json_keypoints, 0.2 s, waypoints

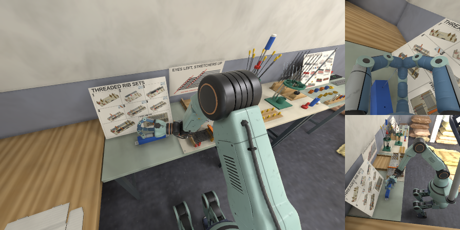R 495 240 120, 34 94 0, 94 -34 1, 0, tips 0 -7 133, 6 5 133, -7 4 133. Base. Head -18 45. Camera 86 185 586, 67 -22 -71, -31 -95 0
{"arm": {"points": [454.6, 127.4, 120.6, 485.5, 243.8, 120.2, 504.3, 237.0, 120.3], "thumb": [0.0, -6.8, 133.1], "index": [5.9, 4.6, 133.3], "middle": [-7.0, 4.4, 132.8]}, "base": [0.0, 0.0, 0.000], "head": [-0.314, 0.785]}

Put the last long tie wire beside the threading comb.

{"arm": {"points": [454.8, 126.9, 135.5, 485.6, 243.3, 135.1, 504.5, 236.6, 135.3], "thumb": [0.0, -2.7, 130.6], "index": [2.0, 1.3, 129.8], "middle": [-3.9, 2.2, 130.1]}, "base": [0.0, 0.1, 0.000], "head": [-0.313, 0.785]}
